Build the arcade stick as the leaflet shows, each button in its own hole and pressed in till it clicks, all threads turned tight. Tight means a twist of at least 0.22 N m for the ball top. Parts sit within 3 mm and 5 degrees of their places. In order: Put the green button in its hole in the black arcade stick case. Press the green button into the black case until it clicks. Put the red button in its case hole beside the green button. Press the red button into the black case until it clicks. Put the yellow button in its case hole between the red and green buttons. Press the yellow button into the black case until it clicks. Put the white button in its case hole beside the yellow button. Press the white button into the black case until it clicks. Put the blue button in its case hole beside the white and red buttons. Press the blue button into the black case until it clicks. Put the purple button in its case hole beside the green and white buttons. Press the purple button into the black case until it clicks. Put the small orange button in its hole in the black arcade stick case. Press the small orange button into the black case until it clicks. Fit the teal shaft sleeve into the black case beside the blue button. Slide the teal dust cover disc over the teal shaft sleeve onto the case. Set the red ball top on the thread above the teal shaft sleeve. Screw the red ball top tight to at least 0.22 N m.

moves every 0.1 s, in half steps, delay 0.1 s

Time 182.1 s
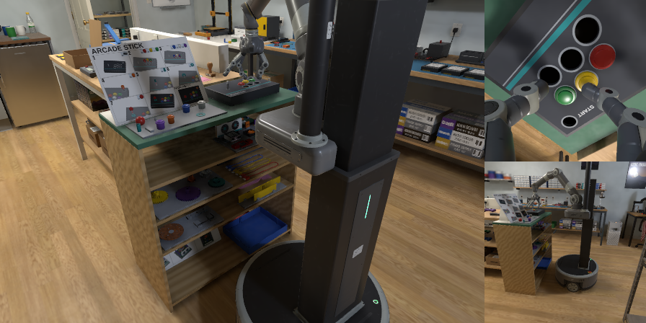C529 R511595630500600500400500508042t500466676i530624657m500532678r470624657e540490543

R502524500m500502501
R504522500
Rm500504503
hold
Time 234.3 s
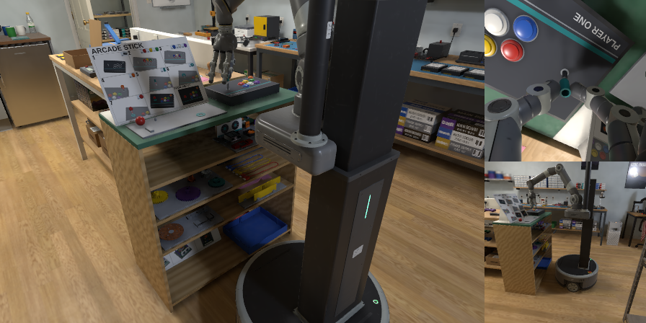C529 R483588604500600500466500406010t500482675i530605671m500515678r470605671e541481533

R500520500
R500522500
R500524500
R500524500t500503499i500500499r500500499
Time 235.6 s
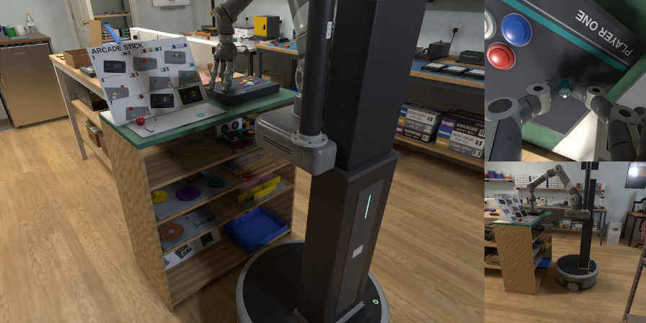C529 R483596604499600500466500406015t500479677i530608670m500518679r470608670e540484536

Rt500444496i500513490m500549498r500513490
Rm500536493
Rt500480494m500523494
Rt500488496
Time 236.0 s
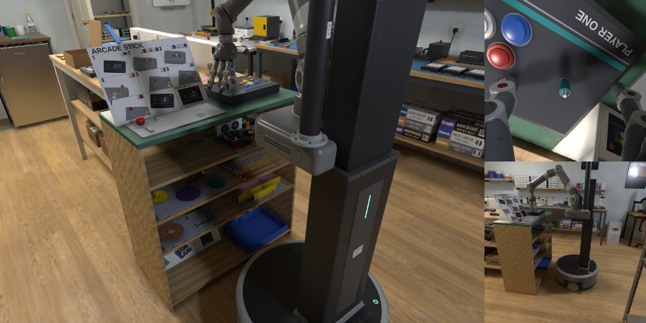C529 R483596604500600500466500406134t500419680i530624658m500577682r470624658e540484536

hold
R500490498t500504498m500491499
R500468496t500510499m500488500
R493460482500496500500m500489500
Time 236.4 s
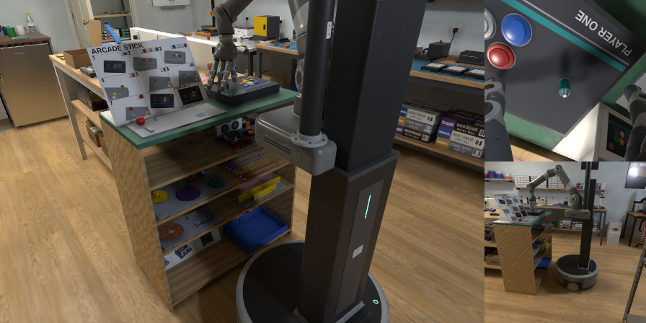C529 R483596604500600500466500406152t500410677i530625657m500588679r470624657e540484536

R481468457500492498500t500509499m500490500
R472482438500486498500t500508499m500489499
R470490432500480500500t500508499m500489499
R472494432498476500500t500507500m500489500
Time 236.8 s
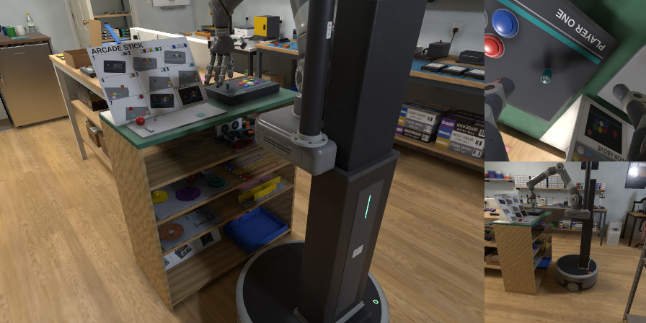C529 R479589596500600501472501404126t500422676i530625657m500572678r470624657e540479529

R472498434498476500500t500507500m500488500
R472502434500476500500t500507500m500487500
R470504432500476500500t500508500m500488500
R470506432498480500500t500509500m500488499
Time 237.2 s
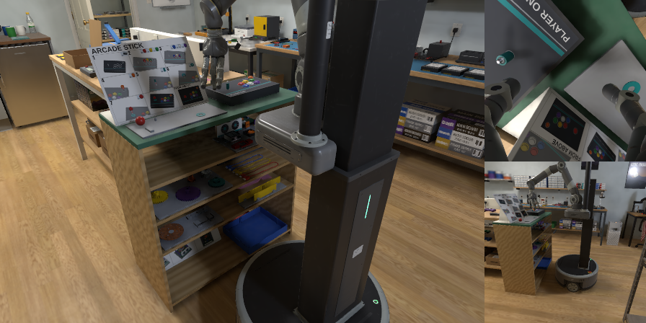C529 R473588581500600501490501400104t500430676i530625657m500558678r470624657e540475523

R470510434498488500500t500509500m500488494
R472516434t500509500m500488489
R472520432t500510500m500487484
R472524434t500510500m500496493
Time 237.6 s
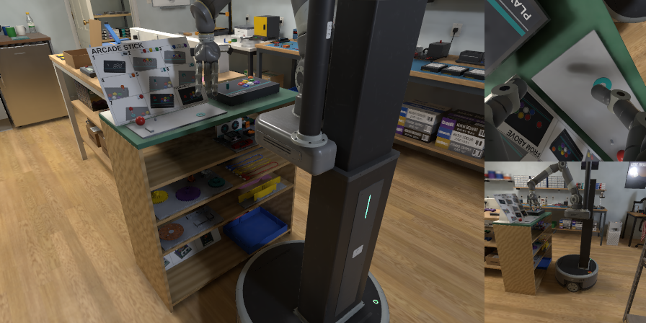C529 R466591566500600500500500400079t500439676i530625657m500542672r470624657e538473518

R474528440t500510499m500496493
R479532449t500511493
R485532459t500512488
R488528471t500512484
